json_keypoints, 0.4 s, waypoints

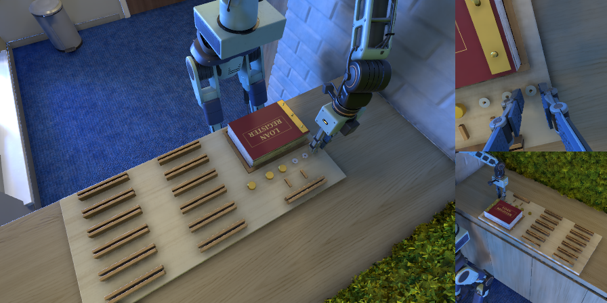R 533 2 58, 0 0 -100, 1 100 0, 27. Base. Camera 716 -445 687, -41 26 -87, 49 87 3
{"arm": {"points": [532.3, 1.6, 178.3, 532.7, -21.8, 58.3, 533.0, 25.1, 58.3]}, "base": [0.0, 0.0, 0.000]}

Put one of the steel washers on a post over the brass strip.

{"arm": {"points": [532.1, 2.0, 164.6, 532.6, -21.5, 44.6, 532.8, 25.5, 44.6]}, "base": [0.1, 0.0, 0.000]}
